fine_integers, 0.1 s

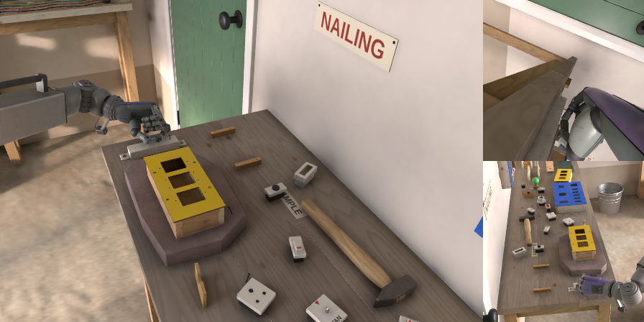R 736 315 30, 16 -94 -31, 99 16 3, 0, tips 18 43 103, 20 52 102, 7 34 76, -8 29 69, -17 31 61. Base. Camera 545 -482 601, 37 70 -62, 89 -44 3
73598,31517,3033,13099,15035,-9233,0,1769,4254,10269,1984,5201,10235,706,3354,7553,-795,2920,6890,-1743,3075,6129,0,0,0

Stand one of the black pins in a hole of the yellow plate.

73580,31493,3509,13099,15034,-9233,0,1788,4532,10153,2060,4962,10072,698,3345,7509,-800,2925,6674,-1697,3083,6180,-7,-3,-3
